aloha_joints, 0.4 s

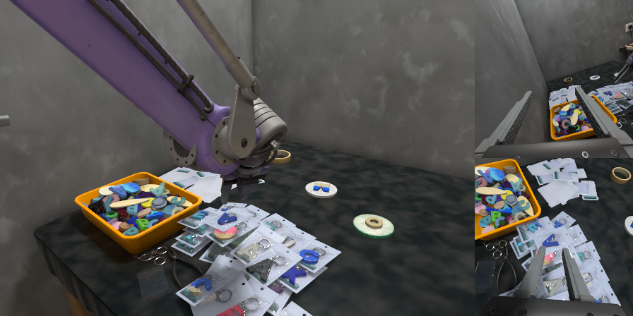R joints 44 13 133 39 66 114, 390 -430 123, 58 13 -81, 23 -97 0, 31. L joints 3 -7 127 91 51 71, 428 12 323, 66 -75 -8, -75 -63 -21, 80. Torso joints 278. Camera -191 -403 451, 92 -6 -38, -8 -100 -4
[0.047, -0.123, 2.223, 1.586, 0.895, 1.241, 1.00, 0.769, 0.231, 2.325, 0.675, 1.159, 1.988, 0.38, 0.278]

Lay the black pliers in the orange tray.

[0.046, -0.123, 2.223, 1.586, 0.895, 1.241, 1.00, 0.730, 0.126, 2.452, 0.676, 1.247, 1.857, 0.29, 0.278]
